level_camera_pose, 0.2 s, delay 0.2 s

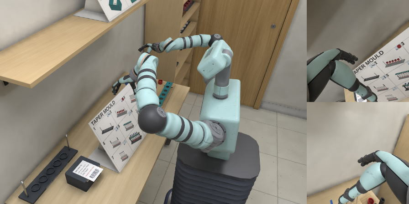R -34 779 1494, -67 73 -9, -31 -17 94, 81, tips 13 -10 103, 18 89 104, 3 90 105. L -88 691 946, 0 100 0, 96 0 -26, 81, tips 13 10 103, 18 -89 104, 3 -90 105. Base. Camera 1067, 3 61 79, 100 -5 0
R492695623433573491469483594081t500500500i500500500m500500500 L478673486500600500596500474081t500500500i500500500m500500500 B500500500

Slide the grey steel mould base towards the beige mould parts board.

R492694623433573491469483594081 B503509617
